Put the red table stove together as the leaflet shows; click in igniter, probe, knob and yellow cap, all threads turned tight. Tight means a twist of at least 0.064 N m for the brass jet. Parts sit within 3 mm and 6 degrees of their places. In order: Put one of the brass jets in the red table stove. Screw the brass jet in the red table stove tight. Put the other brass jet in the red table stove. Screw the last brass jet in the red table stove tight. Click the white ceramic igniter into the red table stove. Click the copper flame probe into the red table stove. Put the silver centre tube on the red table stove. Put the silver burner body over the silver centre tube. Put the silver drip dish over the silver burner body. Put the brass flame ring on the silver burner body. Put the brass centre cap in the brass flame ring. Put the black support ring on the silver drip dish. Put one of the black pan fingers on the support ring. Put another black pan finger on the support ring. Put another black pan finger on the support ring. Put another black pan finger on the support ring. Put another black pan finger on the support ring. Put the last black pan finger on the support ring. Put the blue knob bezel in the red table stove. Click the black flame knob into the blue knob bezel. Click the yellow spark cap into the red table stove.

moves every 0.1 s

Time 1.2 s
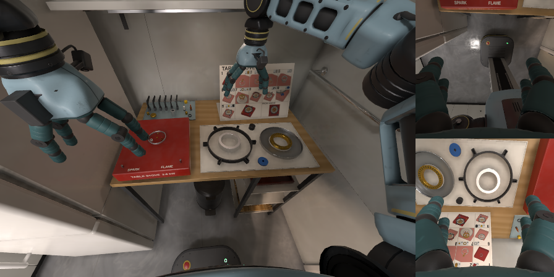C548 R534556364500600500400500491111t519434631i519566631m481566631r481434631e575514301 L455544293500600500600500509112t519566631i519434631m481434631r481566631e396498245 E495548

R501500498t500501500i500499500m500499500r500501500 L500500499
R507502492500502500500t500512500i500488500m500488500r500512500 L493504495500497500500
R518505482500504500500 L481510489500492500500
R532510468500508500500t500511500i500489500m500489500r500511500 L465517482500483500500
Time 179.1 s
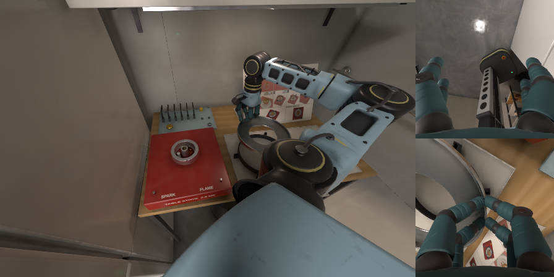C547 R542593373502600498445503584000t518494630i519505631m481506630r481494631e593543319 L407560163499600492472507596112t519566631i519434631m481434631r481566631e466531125 E450547

R454496494499520499500
R455496493499520500500
R455496492499519500500
R456497491499519500500
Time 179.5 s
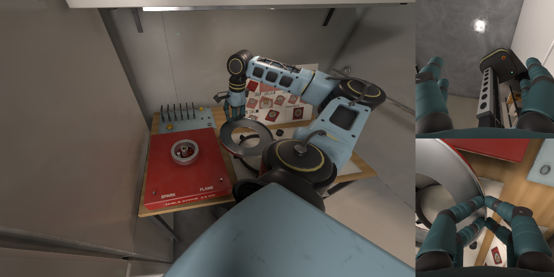C547 R528592372503600496464505593000t519494630i519505631m481506630r481494631e587544327 L407560163499600492472508596112t519566631i519434631m481434631r481566631e466531125 E450547

R456497491499519500500
R456497490499519500500
R455497490498518500500
R454497490498517500500
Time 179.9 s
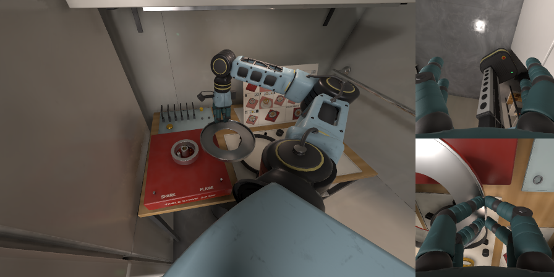C547 R514592369502600495484505599000t519494630i519505631m481506630r481494631e579546335 L407560163499600492472508596112t519566631i519434631m481434631r481566631e466531125 E450547

R453497491499516500500
R453497492499516500500
R453497494499515501500
R452498495499514501500e463504519
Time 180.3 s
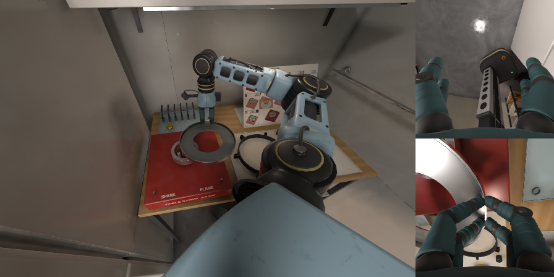C547 R500591367502600493501507600000t519494630i519505631m481506630r481494631e569548342 L407560163499600492472508596112t519566631i519434631m481434631r481566631e466531125 E450547

R452501496499513501500e461504517
R455505496499511500500e464504514
R466513497500509500500e471504510
R478519497500506501500
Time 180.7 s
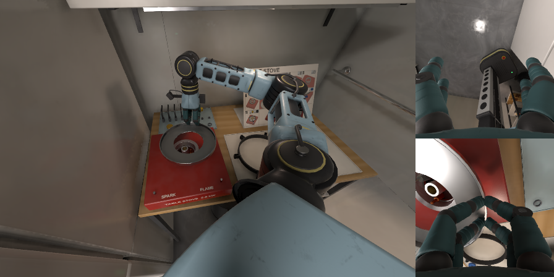C547 R486592366501600492514507599000t519494630i519505631m481506630r481494631e557550346 L407560163499600492472508596112t519566631i519434631m481434631r481566631e466531125 E450547

R489518498
hold
hold
hold
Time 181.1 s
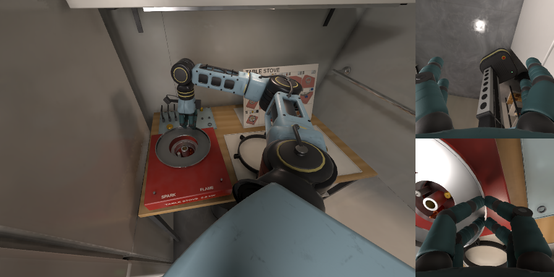C547 R483597366500600493517507598000t519494630i519505631m481506630r481494631e556551347 L407560163499600492472508596112t519566631i519434631m481434631r481566631e466531125 E450547

hold
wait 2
R501499499499500500500
R502502499
R503506498499500501500
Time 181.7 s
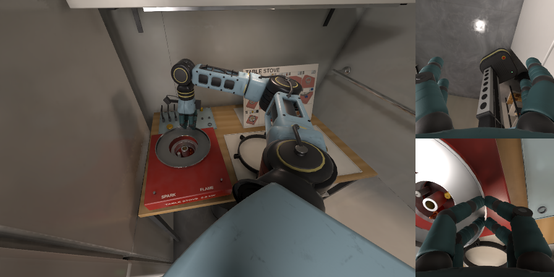C547 R483598366500600492516508598000t519494630i519505631m481506630r481494631e556551347 L407560163499600492472508596112t519566631i519434631m481434631r481566631e466531125 E450547

R504510498
R503511498
R502511498
R501509499
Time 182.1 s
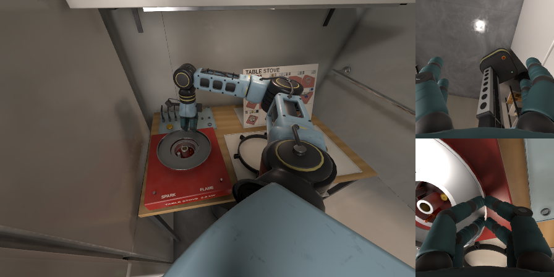C547 R484601365499600492516508598000t519494630i519505631m481506630r481494631e557551346 L407560163499600492472508596112t519566631i519434631m481434631r481566631e466531125 E450547

R501508499
R501507499
R501506499
Rt500532476m500456451r500546450
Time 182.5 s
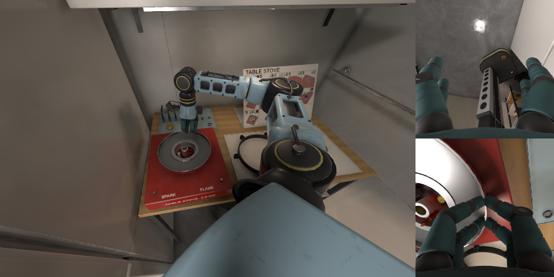C547 R484604365499600492516508598000t519494630i519505631m481506630r481494631e557552346 L407560163499600492472508596112t519566631i519434631m481434631r481566631e466531125 E450547

hold
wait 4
R502498499
hold
R502498498
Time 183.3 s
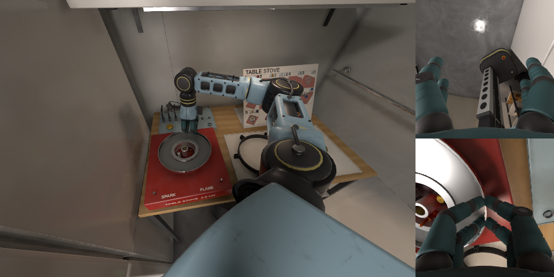C547 R484604365499600492516508598000t518494630i519505631m481506630r481494631e557552346 L407560163499600492472508596112t519566631i519434631m481434631r481566631e466531125 E450547

hold
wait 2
R501504499
R501510499
R501514499
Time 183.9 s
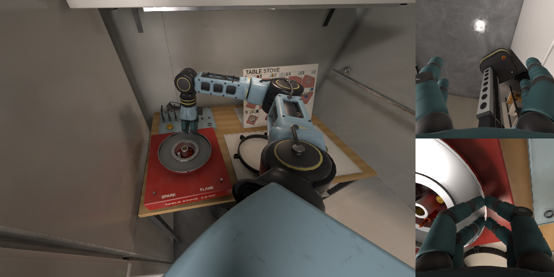C547 R484604365499600492517508598000t518494630i519505631m481505630r481494631e558552346 L407560163499600492472508596112t519566631i519434631m481434631r481566631e466531125 E450547

R501515499
R501512499
R501508499
R501504499
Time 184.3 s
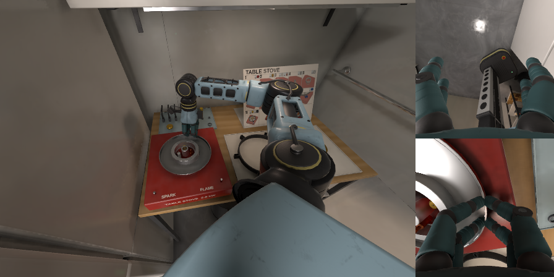C547 R484609365499600492517508598000t518494630i519505631m481505630r481494631e558553346 L407560163499600492472508596112t519566631i519434631m481434631r481566631e466531125 E450547

hold
hold
hold
Rt501525484i500460466m500462466r500540466
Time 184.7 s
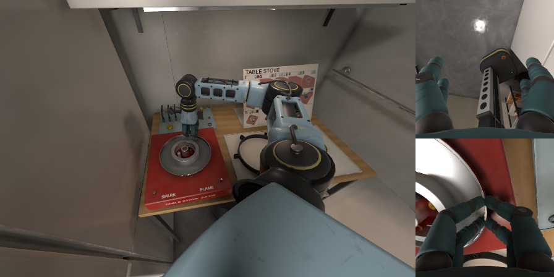C547 R484610365499600492517508598000t518494630i519505631m481505630r481494631e558553346 L407561163499600492472508596112t519566631i519434631m481434631r481566631e466531125 E450547

Rt500509495i500484491m500484491r500516491
Rt500499500i500501500m500501500r500499500
Rt500497500i500503500m500503500r500497500
Rt500496500i500505500m500505500r500496500
Rt500492500i500509499m500508500r500492499
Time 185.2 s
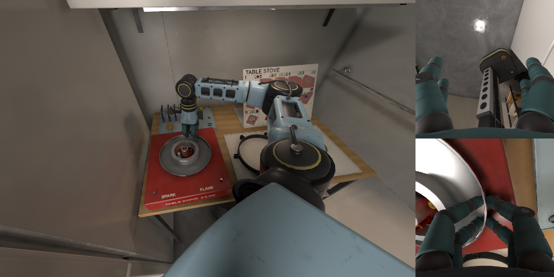C547 R484609365499600492517508598002t519491630i519509631m481509630r481491631e558553346 L407561163499600492472508596112t519566631i519434631m481434631r481566631e466531125 E450547

Rt500492501i500509500m500509501r500491500
R501500500501500500500t500495501i500506500m500506501r500491500
Ri500502500r500497500
hold
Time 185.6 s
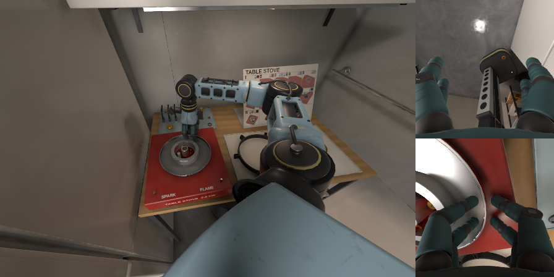C547 R484610365499600492516508598016t519484631i519517631m481516631r481482631e558553346 L407560163499600492472508596112t519566631i519434631m481434631r481566631e466531125 E450547

Rr500502500
hold
hold
R503487499
R509475499
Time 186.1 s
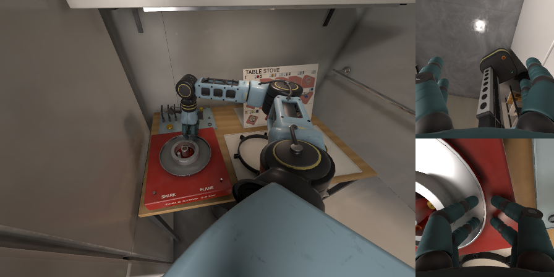C547 R484609365499600492516508598016t519484631i519516631m481516631r481484631e558553346 L407561163499600492472508596112t519566631i519434631m481434631r481566631e466531125 E450547

R522474499
R535482498t500494500i500506500m500506500r500493500
R546493498t500482500i500518500m500518500r500482500
R551500497500500500500t500471500i500529500m500529500r500470500
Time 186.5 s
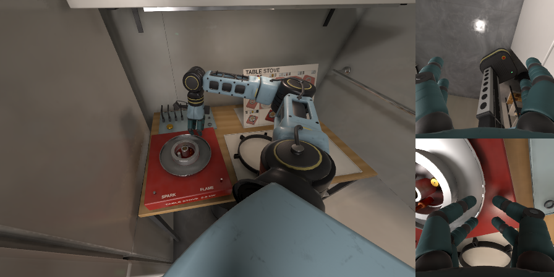C547 R493603365498600493516507598027t519478631i519521631m481521631r481479631e566550343 L407561163499600492472508596112t519566631i519434631m481434631r481566631e466531125 E450547

R553504498t500464500i500537500m500537500r500463500
R554505498t500467500i500535500m500535500r500465500
R554505498501501499500t500478499m500525499
R554505497
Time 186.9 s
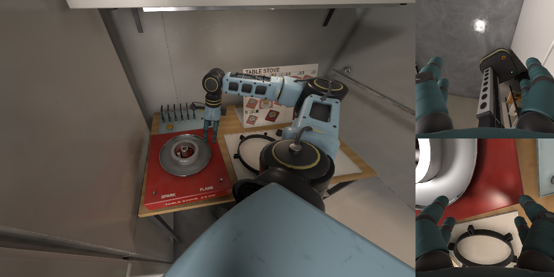C547 R507604364498600493516507598099t519441632i519556632m481556633r481444632e579547335 L407560163499600492472508596112t519566631i519434631m481434631r481566631e466531125 E450547

R553505497r500495499e536490467
R553505497
R553505498i500501500
R553505498
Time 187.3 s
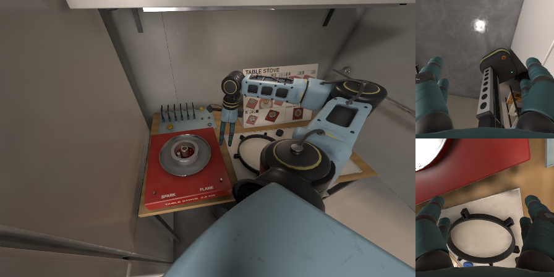C547 R525606364499600494517506598111t519435631i519565631m481565631r481435631e589543325 L407561163499600492472508596112t519566631i519434631m481434631r481566631e466531125 E450547

R553505498501501500500
R553505498
R553505498501501499500
R553505498501501499500
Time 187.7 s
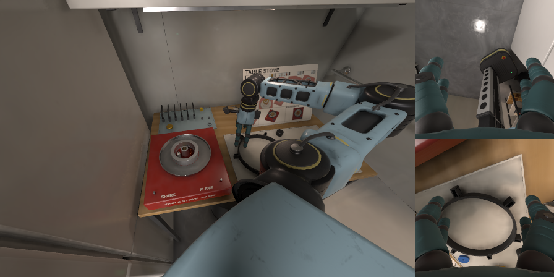C547 R542608363498600495518505598111t519435631i519565631m481565631r481435631e596540313 L407560163499600492472507596112t519566631i519434631m481434631r481566631e466531125 E450547

R553505498
R553505498
R553506498501500499500e511497469
R553505498
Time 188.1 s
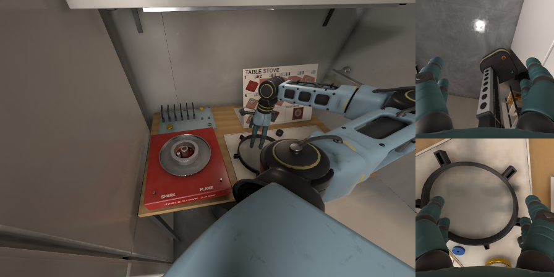C547 R558609363498600496519504598111t519435631i519565631m481565631r481435631e600537303 L407560163499600492472507596112t519566631i519434631m481434631r481566631e466531125 E450547

R553506498501501499500
R552505498501501499500
R552505498
R553505498501501499500
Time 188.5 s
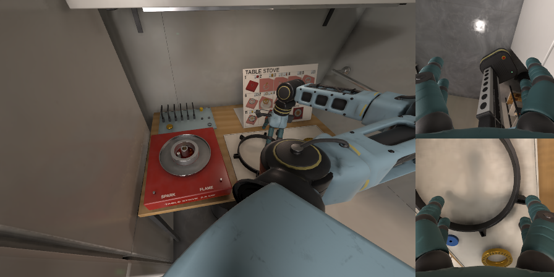C547 R573611362499600497519503598111t519435631i519565631m481565631r481435631e602537295 L407560163499600492472507596112t519566631i519434631m481434631r481566631e465531125 E450547

R553505498
R553506498
R552505498501500499500e503506486
R552505498e502505490
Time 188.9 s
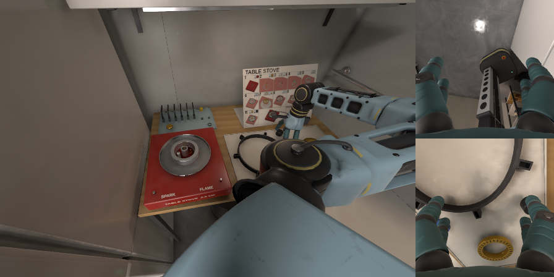C547 R591613362499600498520502598111t519435631i519565631m481565631r481435631e603537290 L407560163499600492472507596112t519566631i519434631m481434631r481566631e465531125 E450547

R552505498501501499500e502507492
R552506498501501499500
R553505499
R553505499
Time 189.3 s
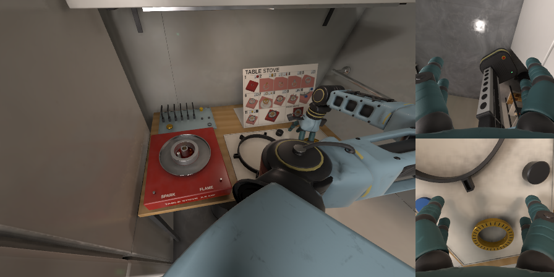C547 R607614361499600499521502598111t519435631i519565631m481565631r481435631e604539288 L407560163499600492472507596112t519566631i519434631m481434631r481566631e465531125 E450547

R552505499501500499500
R551505498
R548505498
R543504498
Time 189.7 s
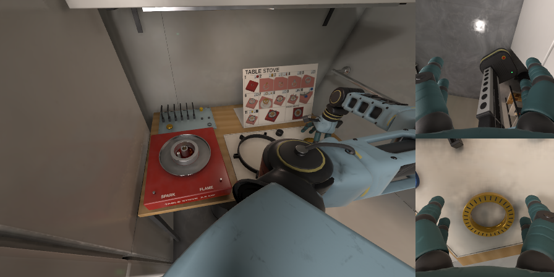C547 R624616360499600499521501598111t519435631i519565631m481565631r481435631e604542290 L407560163499600492472507596112t519566631i519434631m481434631r481566631e465531125 E450547

R530503499
hold
hold
hold
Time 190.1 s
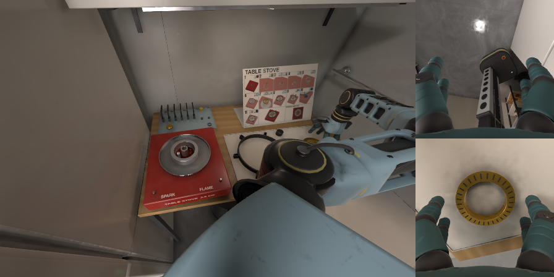C547 R631617360499600499521501598111t519435631i519565631m481565631r481435631e603543292 L407560163499600492472507596112t519566631i519434631m481434631r481566631e465531125 E450547

hold
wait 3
R498500501
R497500501
hold
